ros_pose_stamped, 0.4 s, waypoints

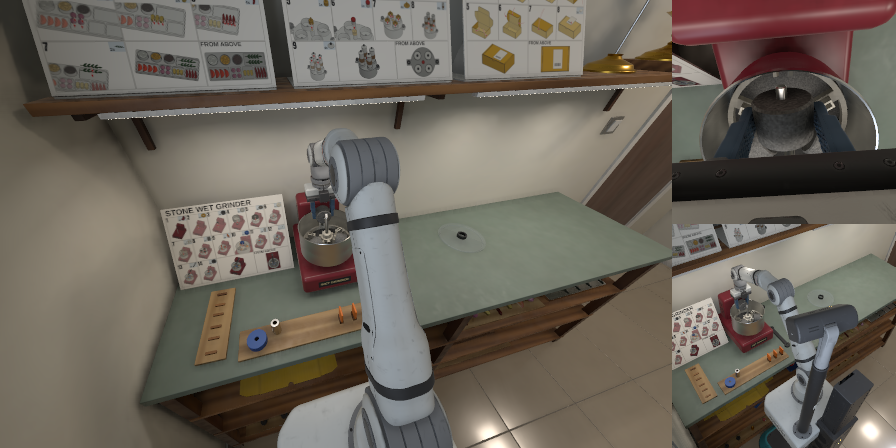R 672 -11 233, 0 0 -100, -1 -100 0, 55. Base. Camera 7 127 731, 75 -21 -63, -27 -96 0
pose: {position: {x: 0.6719, y: -0.0109, z: 0.2331}, orientation: {x: 1.000, y: -0.007, z: 0.000, w: 0.001}}
gripper: {position: 0.0552}
base: {forward: 0.0000, left: 0.0000, turn_left: 0.000}

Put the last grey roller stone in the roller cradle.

pose: {position: {x: 0.6721, y: -0.0107, z: 0.1978}, orientation: {x: 1.000, y: -0.007, z: 0.001, w: 0.001}}
gripper: {position: 0.0442}
base: {forward: 0.0001, left: 0.0000, turn_left: 0.000}
